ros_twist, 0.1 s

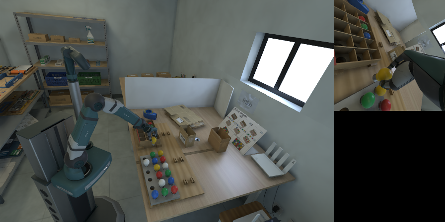R 313 474 922, 19 1 -98, 28 96 6, 25, tips 16 19 124, 15 73 126, 6 44 63. Base. Camera 692 -426 1761, -27 82 -51, 93 37 10

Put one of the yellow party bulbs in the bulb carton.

twist: {linear: {x: -0.090, y: 0.215, z: -0.002}, angular: {x: -0.04, y: 0.04, z: 0.32}}
gripper: {position: 0.009}
thumb: {thumb_x: 0.000, thumb_y: 0.000, thumb_z: 0.000}
index: {index_x: 0.000, index_y: 0.000, index_z: 0.000}
middle: {middle_x: 0.000, middle_y: 0.000, middle_z: 0.000}
cmd_vel: {linear: {x: 0.000, y: 0.000}, angular: {z: 0.00}}
